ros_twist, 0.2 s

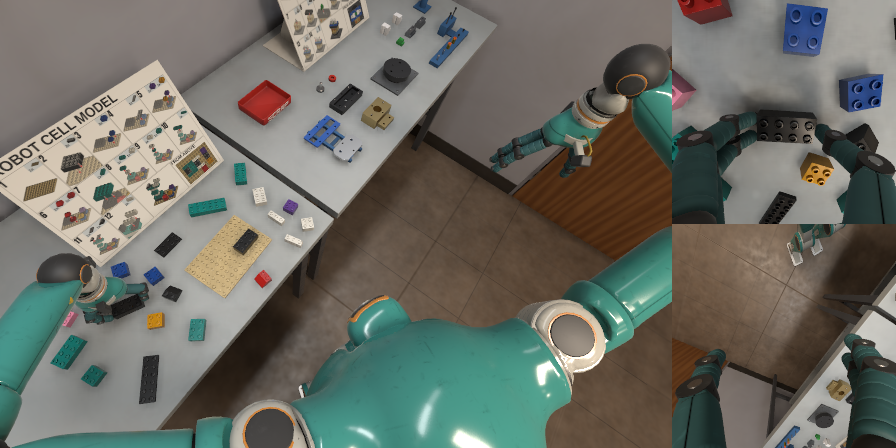R 333 -383 344, 1 0 -100, 40 92 0, 126, tips 0 -75 146, 12 74 147, -12 74 147. L 392 499 24, 0 0 -100, 18 -98 0, 62, tips 0 42 146, 12 -37 146, -12 -38 147. Base. Camera 96 189 875, 38 -24 -89, -32 -94 12

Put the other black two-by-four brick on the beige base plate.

right_twist: {linear: {x: 0.000, y: 0.000, z: 0.000}, angular: {x: 0.00, y: 0.00, z: 0.00}}
right_gripper: {position: 0.126}
right_thumb: {thumb_x: 0.000, thumb_y: 0.000, thumb_z: 0.000}
right_index: {index_x: 0.000, index_y: 0.000, index_z: 0.000}
right_middle: {middle_x: 0.000, middle_y: 0.000, middle_z: 0.000}
left_twist: {linear: {x: 0.000, y: 0.000, z: 0.000}, angular: {x: 0.00, y: 0.00, z: 0.00}}
left_gripper: {position: 0.044}
left_thumb: {thumb_x: 0.000, thumb_y: -0.088, thumb_z: -0.019}
left_index: {index_x: 0.000, index_y: 0.061, index_z: -0.011}
left_middle: {middle_x: 0.000, middle_y: 0.063, middle_z: -0.012}
cmd_vel: {linear: {x: 0.000, y: 0.000}, angular: {z: 0.00}}
